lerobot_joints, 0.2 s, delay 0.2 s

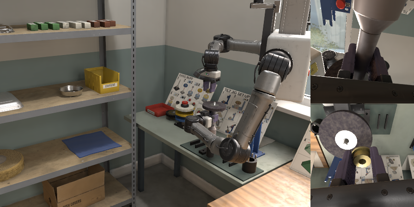R joints 89 25 -95 125 86 -87 -151, 365 -40 398, 0 0 -100, 95 -32 0, 28. L joints 13 17 -40 95 110 -76 -86, 327 -32 250, -43 -90 0, 90 -43 0, 24. Torso joints 454. Base. Camera -45 1590 888, 38 -86 -33, -91 -41 2
{"right_j1.pos": 88.8, "right_j2.pos": 25.1, "right_j3.pos": -94.7, "right_j4.pos": 125.1, "right_j5.pos": 86.0, "right_j6.pos": -86.6, "right_j7.pos": -151.4, "right_grip.pos": 30, "left_j1.pos": 12.8, "left_j2.pos": 17.1, "left_j3.pos": -39.9, "left_j4.pos": 95.5, "left_j5.pos": 110.2, "left_j6.pos": -75.9, "left_j7.pos": -85.5, "left_grip.pos": 25, "t1.pos": 453.9, "forward.pos": 0.0, "left.pos": 0.0, "turn_left.pos": 0.0}

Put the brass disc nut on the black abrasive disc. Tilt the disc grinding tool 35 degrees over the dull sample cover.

{"right_j1.pos": 86.3, "right_j2.pos": 22.3, "right_j3.pos": -97.0, "right_j4.pos": 128.7, "right_j5.pos": 81.9, "right_j6.pos": -85.4, "right_j7.pos": -153.6, "right_grip.pos": 0, "left_j1.pos": 12.5, "left_j2.pos": 16.7, "left_j3.pos": -40.0, "left_j4.pos": 93.6, "left_j5.pos": 110.3, "left_j6.pos": -76.3, "left_j7.pos": -87.3, "left_grip.pos": 0, "t1.pos": 454.3, "forward.pos": 0.0, "left.pos": 0.0, "turn_left.pos": 0.0}
